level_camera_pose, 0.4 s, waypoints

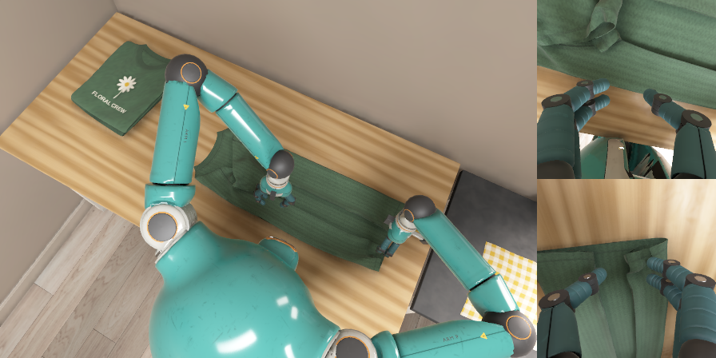R 360 1076 253, -4 100 -8, -49 -9 -87, 50, tips 0 -34 146, 12 33 147, -12 33 147. L 19 1056 368, -5 100 -6, 96 3 -28, 42, tips 0 30 145, 12 -29 147, -12 -29 147. Base. Camera 1958, 0 92 39, 100 0 0
R590769313496600492451491413050t500500500i500500500m500500500 L505764342495600494596503472042t500500500i500500500m500500500 B500500500

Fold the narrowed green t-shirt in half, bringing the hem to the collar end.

R583769323497600491458491410050t500499500 B498488459
